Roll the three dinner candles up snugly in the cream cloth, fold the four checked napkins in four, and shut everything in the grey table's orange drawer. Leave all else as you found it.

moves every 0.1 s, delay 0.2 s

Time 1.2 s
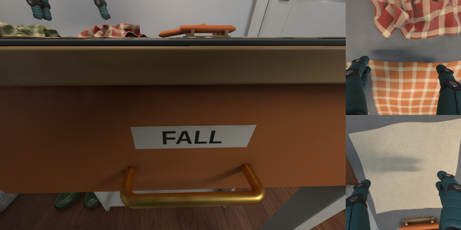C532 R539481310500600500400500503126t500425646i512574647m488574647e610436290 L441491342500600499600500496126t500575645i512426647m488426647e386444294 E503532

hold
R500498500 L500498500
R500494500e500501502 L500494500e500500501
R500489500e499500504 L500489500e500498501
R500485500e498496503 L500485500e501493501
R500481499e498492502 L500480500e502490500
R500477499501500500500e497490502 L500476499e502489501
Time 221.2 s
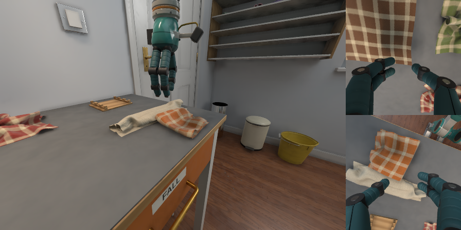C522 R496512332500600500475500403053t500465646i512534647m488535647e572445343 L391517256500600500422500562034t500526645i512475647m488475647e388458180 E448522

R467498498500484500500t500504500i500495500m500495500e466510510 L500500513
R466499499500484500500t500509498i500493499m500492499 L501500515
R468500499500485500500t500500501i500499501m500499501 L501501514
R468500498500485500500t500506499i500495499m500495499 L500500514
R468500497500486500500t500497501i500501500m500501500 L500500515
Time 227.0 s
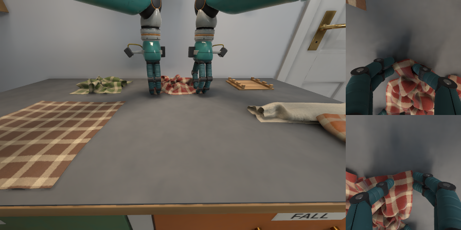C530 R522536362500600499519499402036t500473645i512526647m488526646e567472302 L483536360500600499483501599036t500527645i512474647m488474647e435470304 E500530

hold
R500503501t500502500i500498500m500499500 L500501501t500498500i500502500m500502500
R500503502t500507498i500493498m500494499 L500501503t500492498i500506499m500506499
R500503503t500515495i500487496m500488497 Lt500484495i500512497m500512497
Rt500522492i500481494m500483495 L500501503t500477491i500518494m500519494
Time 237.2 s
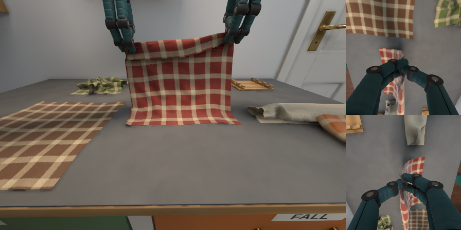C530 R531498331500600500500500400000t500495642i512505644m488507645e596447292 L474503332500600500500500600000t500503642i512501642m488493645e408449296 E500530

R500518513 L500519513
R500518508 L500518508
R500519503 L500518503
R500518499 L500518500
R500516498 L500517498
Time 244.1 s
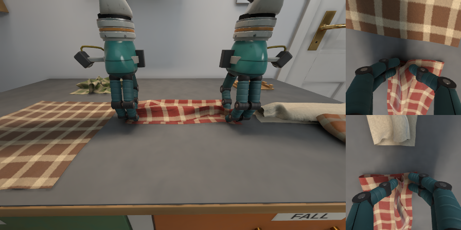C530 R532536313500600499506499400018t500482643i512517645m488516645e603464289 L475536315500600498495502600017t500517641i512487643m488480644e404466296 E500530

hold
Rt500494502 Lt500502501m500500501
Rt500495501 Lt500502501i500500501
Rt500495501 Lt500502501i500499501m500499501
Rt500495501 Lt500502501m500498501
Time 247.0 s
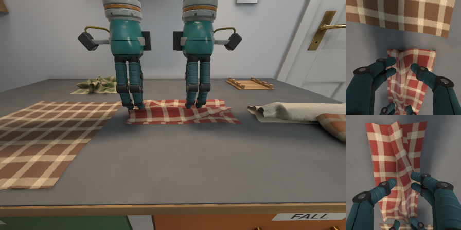C530 R509529318500600499506499400028t500477645i512522646m488522647e582463299 L478529317500600498495502600027t500523646i512478647m488478647e407463297 E500530

R500505500499501500500 L500505500
R500511500498501500500 L500511500500501500500
R500513501498501500500 L500513500
R500512501498501500500 L500512500501501500500
R500509500 L500509500
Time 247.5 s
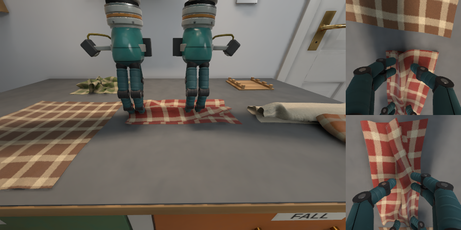C530 R509532318500600497505497400028t500477645i512522646m488522647e582464299 L478532317500600498496502600027t500523646i512478647m488478647e407464297 E500530

R500506499 L500506500
R500504500 L499504500
L499503500
R500502500t500499500
hold
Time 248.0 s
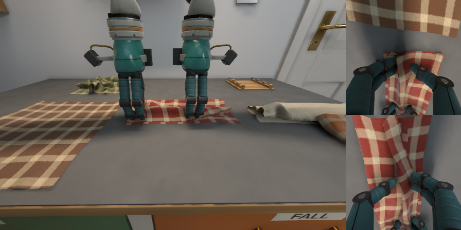C530 R509536318500600496504496400027t500478645i512522646m488522647e582467299 L478536317500600499496501600027t500523646i512478647m488478647e407467297 E500530

hold
Rt500496501i500502500m500502500 Lt500503500i500498500m500497500
Li500497500
Rt500495501 Lm500496500
Lt500502500i500497501
Rt500493501i500503500m500502500 Lt500504500i500495501m500495501
Rt500492501 L500501501
Lt500503500i500495501
Rt500493501 Lt500501500
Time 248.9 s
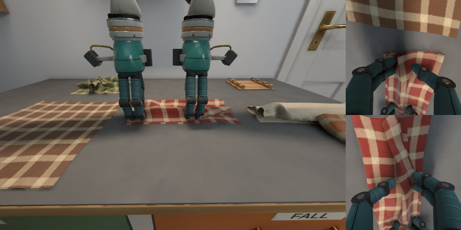C530 R509536318500600496504496400031t500476645i512524646m488524647e582467299 L478536317500600499496501600033t500526645i512477646m488475646e407467297 E500530

Rt500492501i500502500m500503500 Li500494500m500495500
hold
Rt500491501i500504500m500504500 Lt500502500i500493500m500493500
Rt500491501i500503500
Rt500490501i500504500m500504500 L500501501t500503500i500494500m500493500
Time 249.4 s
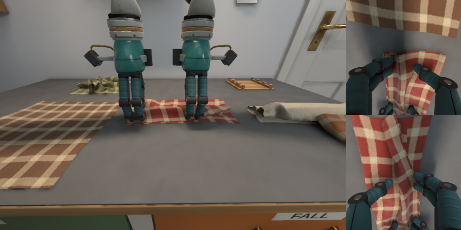C530 R509536318500600496504496400040t500471645i512527646m488527647e582467299 L478536317500600499496501600039t500528646i512472646m488472646e407467297 E500530

Rt500491501 Li500495501
Rt500490500i500504500m500504500 Lt500503500i500494501m500494501
hold
Rt500491500i500504500m500504500 Lt500504500i500494500m500495500
Li500495500m500496500
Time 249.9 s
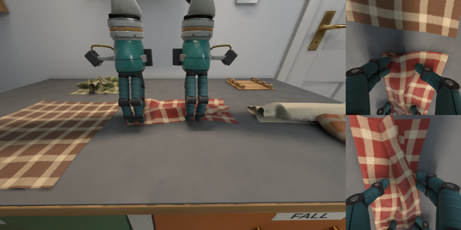C530 R509536318500600496504496400053t500462645i512533646m488533647e582467299 L478536318500600499496501600050t500532645i512466647m488465647e407467297 E500530

Rt500492500i500504500m500504500 L500501501t500504500i500494500m500495500
Rt500494500 Li500496500
Rt500493500i500504500m500504500 L500501501t500504500i500495500m500495500
hold
Rt500494500i500504500m500504500 Lt500503500i500496500m500495500
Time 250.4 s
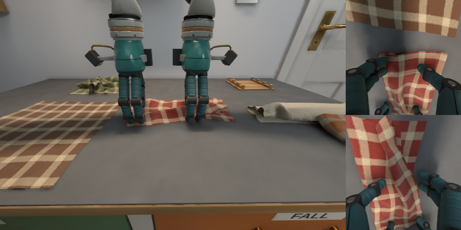C530 R509536318500600496504496400064t500456645i512537646m488537647e582467299 L478536318500600499496501600059t500537645i512460646m488461646e407467297 E500530

Rt500495501 Lt500503500
Rt500496501 L500501501t500503500
Rt500497501 Lt500503500i500499500m500499500
Rt500498500i500501500 Lt500503500
Rt500499500 Lt500503500i500500501m500501500
Li500501501
R501499501t500506500i500491500m500492500 Lt500497500i500502500m500502500
R501494500t500511500i500488500m500488500 Lt500492500i500505500m500505500
R500489500t500512500i500488500m500488500 L500501500500500500500t500489499i500508500m500507500
R499486500t500512500i500495500m500495500
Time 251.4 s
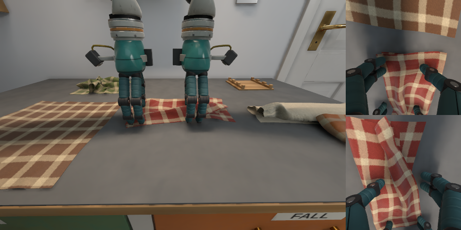C530 R510535318500600496504496400068t500455646i512540647m488540647e582467299 L478536318500600499496501600066t500541645i512458647m488458646e407467297 E500530

R500487500t500505500i500496500m500496500 Li500507500m500505500
R500489500t500505500i500498500 Lt500498500m500504500
R501493501t500506499i500494499m500494499
R503496502t500504500i500497500m500497500
R507498503501499500500t500505500i500495500m500495500
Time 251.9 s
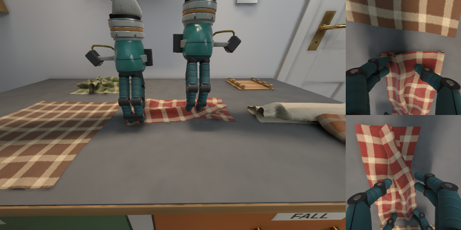C530 R510529318500600495504496400043t500469646i512529647m488529647e582464299 L478536318500600498496502600048t500530644i512464647m488465646e407467297 E500530

R511498504t500505500i500496500m500496500 Lt500501501
R514499506501499500500t500502500i500499500m500499500
R516499507501498500500t500511497i500492498m500491498 Lm500501500
R517499507501497500500t500502500i500498500m500498500e513495495
R517499507501498500500t500505498i500496499m500496499 Le500496500
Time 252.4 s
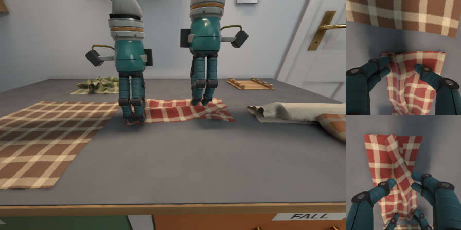C530 R514528320500600497505497400030t500476645i512523646m488523647e586463298 L478536318500600498496502600048t500530645i512465647m488466646e407467297 E500530

R517499507501498500500t500497501i500501501m500502501
R516500507501498500500t500497501i500501501
R513501505501498500500
R511500505
R507499503501499500500
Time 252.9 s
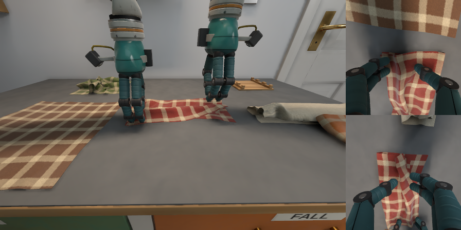C530 R523527324500600499510499400024t500479645i512520646m488520646e593461295 L478536318500600499496501600047t500530645i512466646m488466646e407466297 E500530

hold
hold
hold
R501504503499497500500t500501500i500498500m500498500 L500501501
R501507505499493500500t500505499i500496499m500496499 Lt500503500i500501500
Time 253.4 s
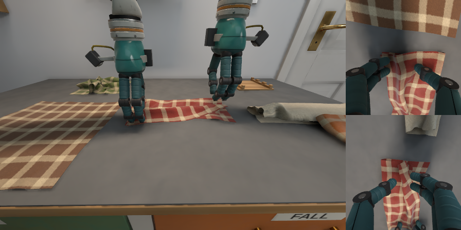C530 R526527325499600500511500401026t500478645i512521647m488521647e595461294 L478536318500600499496501600047t500530645i512466646m488466646e407466297 E500530

R501510507498489499500t500501500i500499500m500499500 Lt500505500i500500501m500499500
R502510507498488499500 Lt500507500i500498500m500498500
R502510506498490500500 Lt500506500
R501510504499493500500 Li500497500m500497500
R500508502 Li500497500m500497500
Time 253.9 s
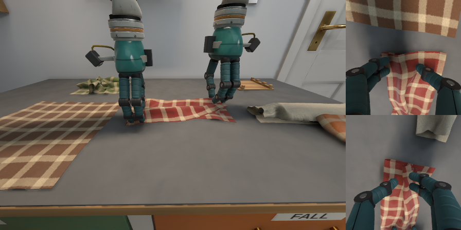C530 R527531328501600497525497403022t500480645i512519646m488519646e593463294 L478536318500600499496501600052t500534645i512465647m488465646e407466297 E500530

R500506501 Lt500503500i500495500m500495500
R500505501 Li500495500m500495500
R500505500 Lt500503500i500494500m500494500
R500504500
R500503500 Li500495501m500497501
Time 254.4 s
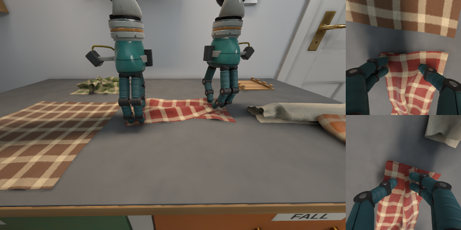C530 R527535329501600496531496405023t500479645i512519647m488519647e593466295 L478536318500600499496501600060t500539645i512462646m488461646e408466297 E500530

R500502500 Lm500498501
hold
Li500498500m500499500
Lm500500501
Rt500498500i500503500m500503500 Li500499500m500501500
R500502499501502500500m500504500
R500502498501503500500t500496500i500506500m500506500
R500501497501504501500i500506501m500506500 Li500500501
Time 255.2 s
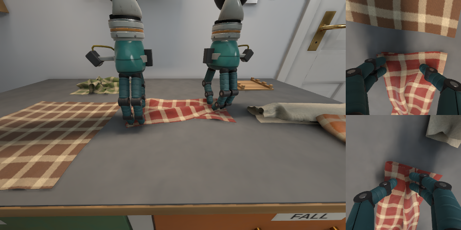C530 R527536329501600496531496405023t500479645i512519646m488519646e593466295 L478536318500600499496501600065t500541645i512458647m488458647e407466297 E500530

R500501497501504501500t500496500i500509501m500507500 Lm500501500
R501501497500503500500t500497500i500508501m500506500 Li500501500
R500501496500503500500t500496500i500510501m500507500
R500501496500503500500i500509501m500503500 Lm500501500
R500501497500503500500t500495500i500510501m500502500 Li500501500
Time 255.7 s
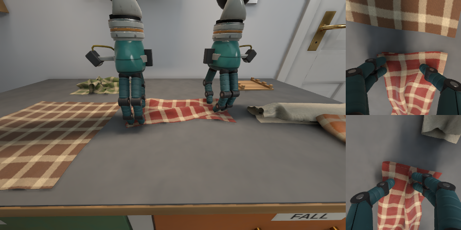C530 R527536328500600498525498403035t500474645i512525646m488527646e594466294 L478536318500600498496502600065t500541645i512459647m488459647e407466297 E500530

R500502497500503500500i500509501
R500501497t500495500i500509500m500502500 Lm500502500
R500501497500502500500t500497500i500508500 Li500502500
R500501498t500496500i500508500m500504500
R500501498501502500500t500497500
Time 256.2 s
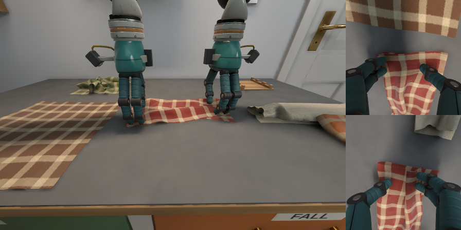C530 R527536326500600498521498402048t500468645i512534646m488531646e594466294 L478536318500600498496502600065t500541645i512459647m488459647e408466297 E500530

R500501497t500495501i500505501m500506501
R500501497500502500500
R500501497t500495500i500505501m500508501
R500501497500501500500m500507500 Li500502500m500502500
R501501497500501500500t500496500i500505500m500509500
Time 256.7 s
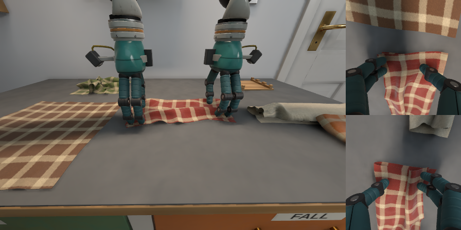C530 R527536325500600499517499401059t500462646i512542647m488535647e595466294 L478536318500600498496502600064t500541645i512459647m488459647e407466297 E500530

R501501498500501500500i500504500m500508500
R500501498501502500500t500496500i500505500m500508500
R500501497 Li500503500
R500501497
Rm500500499
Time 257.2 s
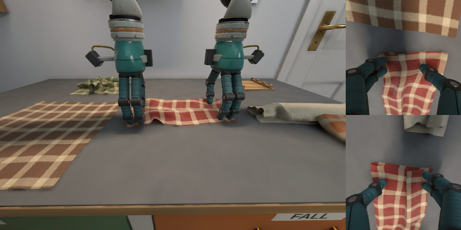C530 R527536323500600499515499401071t500457646i512545647m488545647e596466293 L478536318500600498497502600064t500541645i512459646m488460647e407466297 E500530

Rt500503500i500499500m500499500 L500500501
R500496500t500507500i500496500m500495500e501494500 L500496501m500503499
R500490500t500511499i500492500m500492500 L500490501
R500485500t500508499 L500485500i500499500m500499500
R500484500t500493500i500501500m500500501 L500483500
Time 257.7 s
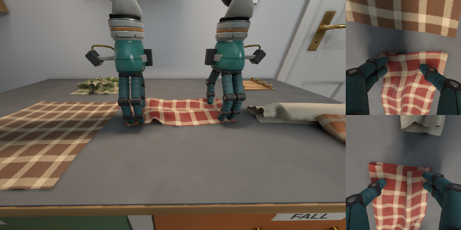C530 R527536322500600499514499401073t500457646i512546647m488547646e596465293 L478536318500600498496502600063t500541645i512461646m488460647e407466297 E500530

R500486500i500504500m500503500 L500486500i500498500
R500489500 L500489500
R500494500t500497500 L500494500
hold
hold
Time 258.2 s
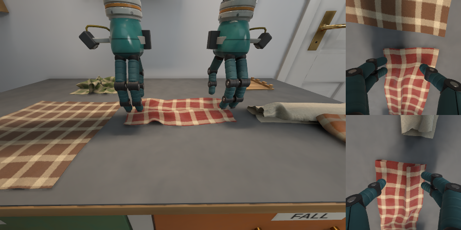C530 R527528322500600500514500401071t500456646i512543647m488544647e596461293 L478528318500600499496501600063t500541645i512461646m488460646e407462297 E500530

R499501499500501501500t500504500i500496500m500496500 L495496501t500496500i500504500m500504500
R498503498500503501500t500512500i500488500m500488500 L491491501t500488500i500512500m500512500
R498504497499504500500t500512500i500488500m500488500 L487487501t500493500i500505500m500505500
R497504496499503499500t500512500i500488500m500488500 L485486501t500498500i500502500
R497505496500504500500t500503500i500497500m500497500 L483485502t500498500i500502500m500502500
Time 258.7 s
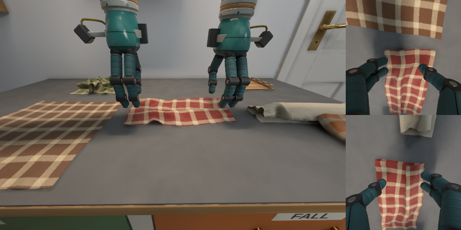C530 R527528322499600500512500401063t500459646i512539647m488540647e597461293 L476525318500600499496501600056t500537645i512464647m488464647e405460296 E500530

R497505496500504500500t500512497i500491498m500491498 L483485502t500488497i500510498m500510498
R497505497500504500500t500502500i500498500m500499500 L482487502t500497500i500503500m500503500
R497505497500503500500t500509498i500492499m500493499 L480491502t500495500i500504500m500504500
R498506498500502500500t500497501i500501501m500500501 L478494502t500503501i500499501m500499501
R499506499500502500500 L476496503
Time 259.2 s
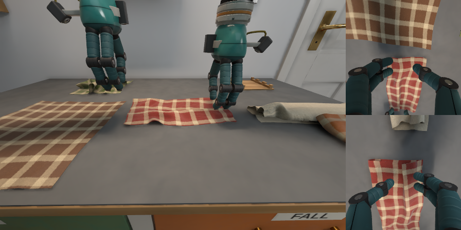C530 R525530320500600499505499400036t500474644i512527646m488528646e596463293 L467517319500600499496501600037t500526644i512473646m488473646e398456292 E500530

R499506499 L473497503500501501500
R499506500 L471498503
R500506500 L469498504500501500500
R500507500 L467498504500501500500e480494481
R500506500 L467498504500501500500e483493482
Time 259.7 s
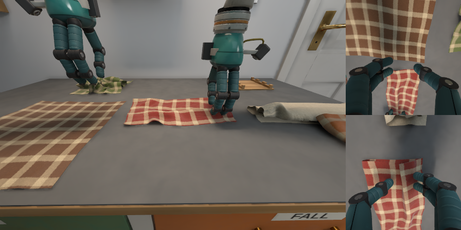C530 R524533319500600499502499400039t500472645i512527647m488527647e595465294 L454515321500600499497501600040t500529645i512472647m488472647e388454285 E500530

R501505500 L469499505500501500500
L471499504500501500500
R500502500t500498500i500502500m500502500 L474499503501501500500
R500502501i500503500 L480499503
R500502502t500497500i500505500m500505500 L485500502500501501500
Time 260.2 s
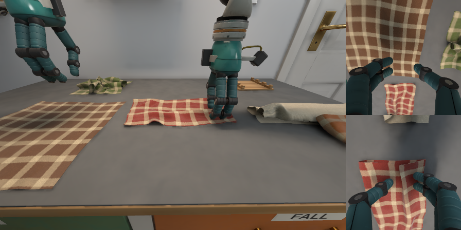C530 R524536319499600499502499400039t500471645i512527647m488527647e595466294 L438515323500600499499501600040t500529645i512472647m488472647e379452276 E500530

Rt500497500i500505500 L492500501
R500501502t500495500i500506500m500506500 L497500501
R500501502t500495500i500506500m500506500
R500501502t500494500i500507500m500507500
Rt500495501
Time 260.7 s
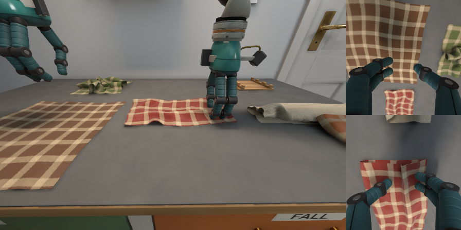C530 R524536320500600499502499400046t500468645i512531646m488531646e595466294 L430514324500600500501500600040t500529645i512472647m488472647e376452272 E500530

R500501501t500494501i500506501m500506501
R500501502t500495501i500505501
R500501503t500493500i500506500m500505500
Ri500505500
R500502502t500494500i500505500m500504500
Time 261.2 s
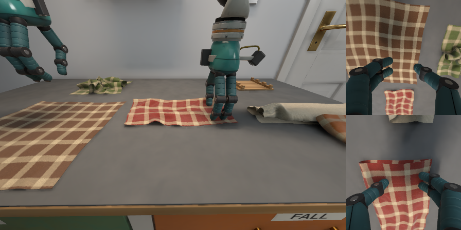C530 R524536321500600499502499400060t500461646i512538647m488539647e594466294 L430514324500600500500500600040t500529645i512472647m488472647e376452272 E500530

Rt500496500
R500501502t500495500i500505500m500504500
hold
R500501502t500499500i500501501m500501500
Rt500506500i500495500m500495500
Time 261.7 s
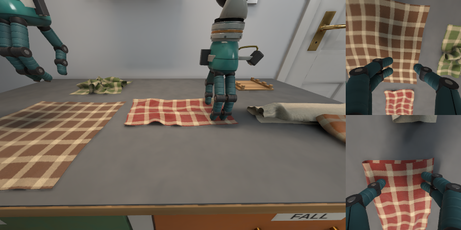C530 R524536322500600499502499400069t500456646i512542646m488542647e594466294 L430514324500600500501500600040t500529645i512472647m488472647e376452272 E500530

R500500500t500513499i500489500m500490500
R500495500t500519498i500484499m500485499
R501489500m500488499
R500484500t500493500i500505500m500504500
R500482500t500486502i500511501m500510501
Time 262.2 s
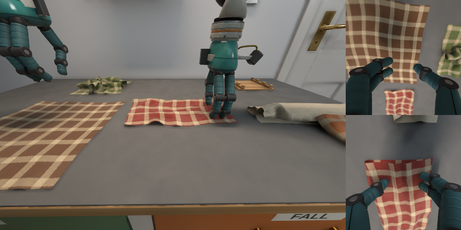C530 R524535323500600499502499400053t500466645i512535646m488536646e594466294 L430514324500600500501500600040t500529645i512472647m488472647e376452272 E500530

R500483500
R500487500t500495500
R500493500
hold
hold
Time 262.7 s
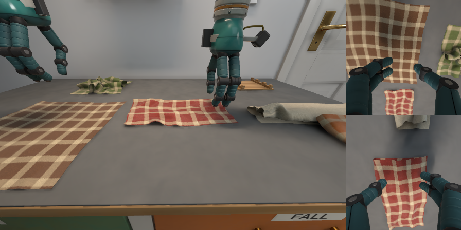C530 R524527323500600499502499400066t500458646i512541647m488540647e594462294 L430514324500600500501500600040t500529645i512472647m488472647e376452272 E500530

hold
R495499500500504500500t500509501i500492500m500492500e496496502
R490498500500509500500t500512501i500488500m500488500
R487496499500513500500t500512500i500488500m500488500
R485496499500515500500t500501500i500497500m500497500
R484496499501516500500t500508498i500494499m500494499
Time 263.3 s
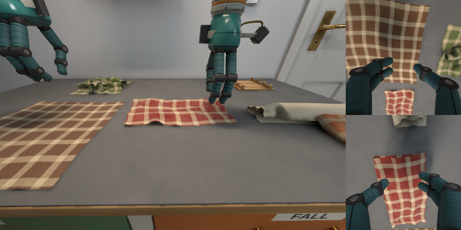C530 R522526323500600499495499400054t500465646i512536647m488535647e593461295 L430514324500600500500500600040t500529645i512472647m488472647e376451272 E500530

R482496499500517500500t500504500i500496500m500496500
R481495499500518500500t500507499i500494499m500494499
R480495499500519500500t500515496i500488497m500488497
R481496499500519500500t500503500i500498500m500498500
R481497499500518500500t500496501m500502501
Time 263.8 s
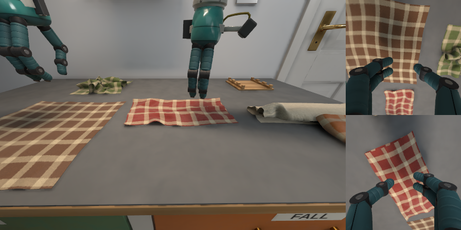C530 R513523322500600500465499406036t500474645i512527647m488526647e585460298 L430514324500600500500500600040t500529645i512472647m488472647e376451272 E500530

R481497499501518500500
R481498499501517500500e484496504
R482500500500517501500e483497504
R482502501500517501500
R480503500500517500500
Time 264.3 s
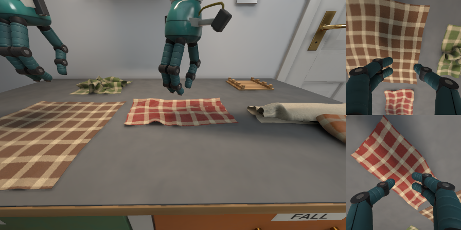C530 R503522322500600501435500424033t500474645i512524646m488525647e576459301 L430514324500600500501500600040t500529645i512472647m488472647e376452272 E500530

R479504500500517500500
R479505500500517500500
R479506501500517500500
R479506501500517500500
R480507500500517501500
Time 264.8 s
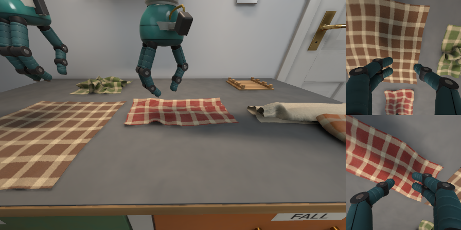C530 R492523322500600500414500449034t500474645i512524647m488525647e565461303 L430514324500600500501500600040t500529645i512472647m488472647e376451272 E500530

R480507500500516501500
R481507501500514500500
R483506501500513500500
R486505500500512500500
R489505500500509500500
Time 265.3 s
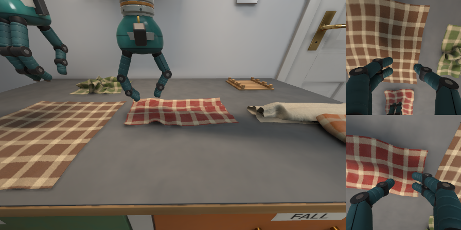C530 R481527322500600500403500477034t500474645i512524647m488525647e554463303 L430514324499600500501500600040t500529645i512472647m488472647e376451272 E500530

R492503500500507500500e491498499
R495502500
hold
hold
hold
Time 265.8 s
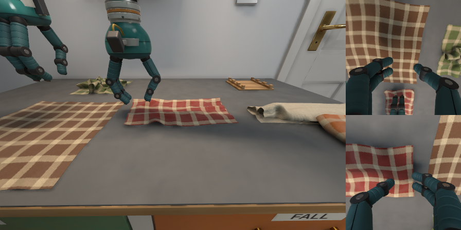C530 R475529322500600500400500493034t500474645i512524647m488525647e548464303 L430514324500600500500500600040t500529645i512472647m488472647e376451272 E500530

R498505500500499501500
R496510499500498501500
R495513498500498501500
R495512498500498501500
R497510499
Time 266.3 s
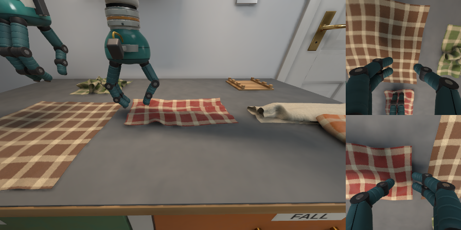C530 R474532322499600500400499491034t500474645i512524647m488525647e548465302 L430514324500600500501500600040t500529645i512472647m488472647e376452272 E500530

R499508500
R501505500
R501503500
R500503500
R500503500 L500500500
